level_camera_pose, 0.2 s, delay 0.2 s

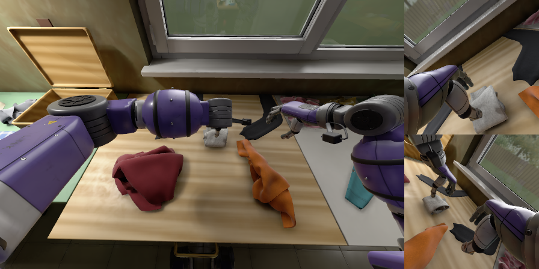R 263 361 305, -8 98 15, -46 -18 87, 55, tips 15 12 124, 21 82 126, 4 82 125, -12 82 122. L 57 426 365, 0 100 7, 1 7 -100, 61, tips 15 -9 125, 21 -85 125, 4 -85 125, -13 -85 122. Base. Head 0 53. Camera 1293, 0 79 61, 100 0 0
R566590326492598515454482587055t500500500i500500500m500500500r500500500 L514607341500600507501507400061t500500500i500500500m500500500r500500500 B500500500 E500500

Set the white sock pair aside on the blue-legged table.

R566590326492598515454482587056i500501499m500499501r500500499 L514611342500600503502503400096t500521498i500479499m500478500r500482500
